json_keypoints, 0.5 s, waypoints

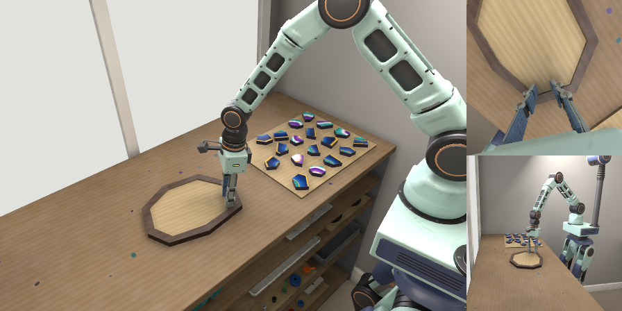R 517 130 34, 8 7 -99, 76 -65 1, 37. Base. Camera 41 708 754, 49 -63 -61, -79 -61 -1
{"arm": {"points": [507.7, 121.1, 153.6, 495.2, 148.5, 34.0, 538.7, 111.6, 34.6]}, "base": [0.0, 0.0, 0.000]}

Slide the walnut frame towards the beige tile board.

{"arm": {"points": [468.4, 70.7, 149.9, 448.4, 91.3, 29.9, 491.8, 54.6, 29.9]}, "base": [0.1, 0.2, 0.000]}
